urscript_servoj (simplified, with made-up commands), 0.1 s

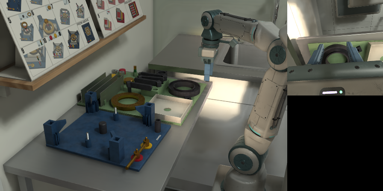R joints 13 -15 -28 104 -7 89 -39, 255 -231 94, 0 0 -100, 1 100 0, 55. Torso joints 109. Base. Camera 58 1060 623, 31 -84 -43, -94 -34 -1
servoj([0.2239, -0.2681, -0.4877, 1.8225, -0.1261, 1.5561, -0.6808])
rq_move(128)
set_torso([0.109])
set_base([0.000, 0.000, 0.0000])

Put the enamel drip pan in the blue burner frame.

servoj([0.1916, -0.2538, -0.3956, 1.8292, -0.0985, 1.5464, -0.5505])
rq_move(200)
set_base([0.000, 0.000, 0.0002])
